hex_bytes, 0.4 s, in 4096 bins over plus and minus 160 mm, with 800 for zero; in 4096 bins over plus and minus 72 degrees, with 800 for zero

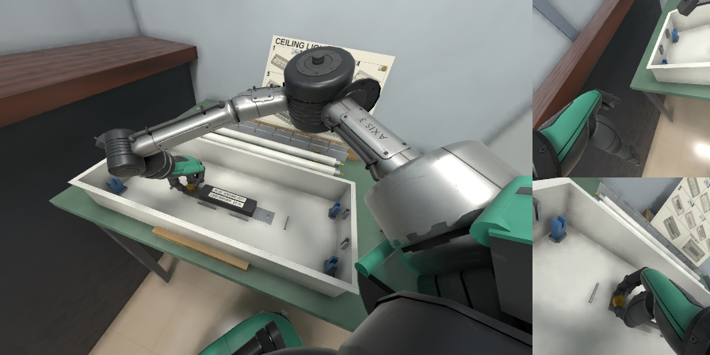R -185 404 337, 0 100 0, 45 0 89, 15, tips 11 32 123, 24 61 125, 6 64 125, -10 41 57, -21 40 52. L -443 286 93, 0 100 0, 52 0 -85, 96, tips 15 12 123, 21 -106 124, 4 -106 125, -13 -107 122, -28 -104 102. Base. Head -32 37. Camera 427, 7 72 70, 100 -10 0

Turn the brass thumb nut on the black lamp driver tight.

8028067F47F87F98F1FF28027F281A80480E80D7FF80D8117F480C7F47FB80D7F3800800800800800800000800800800800800800800800800800800800800800800800800800800800
